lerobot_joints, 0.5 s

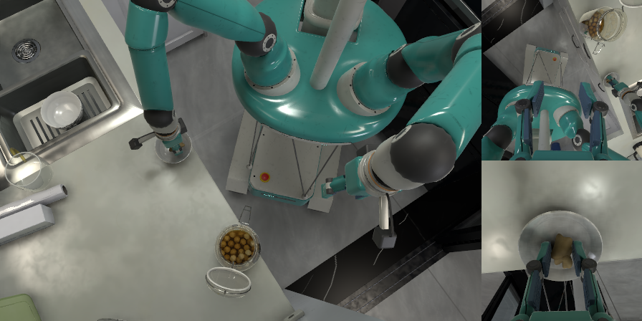R joints 31 20 133 -46 24 61, 327 -370 823, 0 0 -100, -77 -64 0, 30. L joints -33 27 60 -11 99 44, 458 43 1216, 2 -13 -99, 22 -97 14, 52. Torso joints 530. Camera 639 -113 1880, -28 -5 -96, -22 97 1
{"right_j1.pos": 31.0, "right_j2.pos": 19.8, "right_j3.pos": 132.5, "right_j4.pos": -46.3, "right_j5.pos": 23.9, "right_j6.pos": 61.2, "right_grip.pos": 31, "left_j1.pos": -32.7, "left_j2.pos": 27.0, "left_j3.pos": 59.9, "left_j4.pos": -11.1, "left_j5.pos": 98.7, "left_j6.pos": 43.9, "left_grip.pos": 54, "t1.pos": 529.5}

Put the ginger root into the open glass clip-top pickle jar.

{"right_j1.pos": 28.8, "right_j2.pos": 14.3, "right_j3.pos": 132.0, "right_j4.pos": -38.0, "right_j5.pos": 29.2, "right_j6.pos": 53.5, "right_grip.pos": 13, "left_j1.pos": -30.2, "left_j2.pos": 27.2, "left_j3.pos": 61.5, "left_j4.pos": -7.0, "left_j5.pos": 94.1, "left_j6.pos": 49.4, "left_grip.pos": 54, "t1.pos": 529.5}
